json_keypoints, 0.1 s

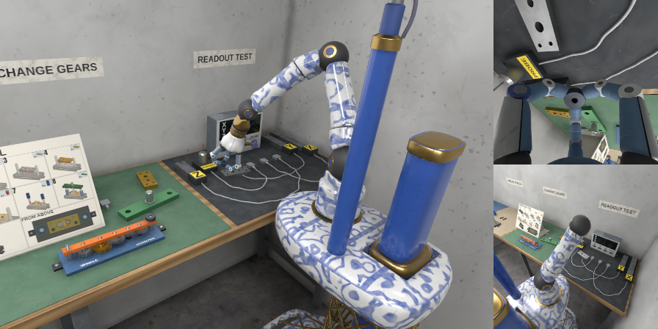R 499 137 93, 27 18 -94, -69 73 -6, 23, tips 0 -21 131, 16 9 131, -17 9 131. Base. Camera -456 824 704, 68 -57 -45, -61 -79 7
{"arm": {"points": [466.2, 116.1, 206.4, 514.1, 121.6, 94.4, 484.3, 153.2, 91.7], "thumb": [0.0, -21.0, 131.5], "index": [16.4, 8.9, 131.1], "middle": [-17.1, 9.5, 131.0]}, "base": [0.0, 0.0, 0.000]}

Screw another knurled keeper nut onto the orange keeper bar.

{"arm": {"points": [440.0, 161.9, 209.0, 490.1, 180.5, 100.6, 465.7, 194.1, 95.4], "thumb": [0.0, -12.5, 126.7], "index": [4.4, 2.9, 123.6], "middle": [-5.6, 3.3, 123.5]}, "base": [0.1, 0.0, 0.000]}
